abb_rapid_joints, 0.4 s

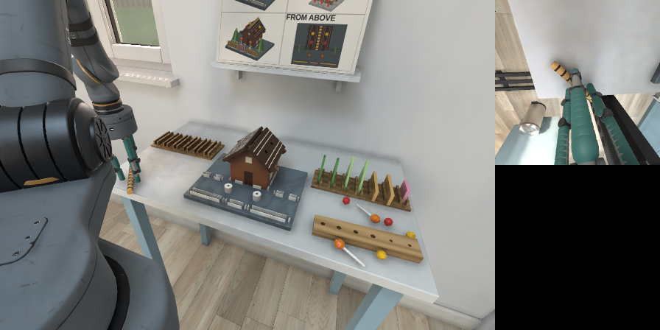R joints -39 -2 33 120 -8 31 -9, 428 307 843, 0 0 -100, 67 -74 0, 42. Torso joints 733. Base. Camera 48 -207 1248, 77 29 -56, 36 -93 1
MoveAbsJ [-38.6,-2.0,33.5,120.0,-8.2,30.8,-8.8], vmax, fine, tool0;
g_MoveTo 42.2;
Set_torso [733.4];
Set_base [0.0,0.0,0.0];

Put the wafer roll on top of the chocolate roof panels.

MoveAbsJ [-38.7,-1.9,34.2,120.5,-7.8,29.3,-8.5], vmax, fine, tool0;
Set_base [0.0,-0.1,0.0];
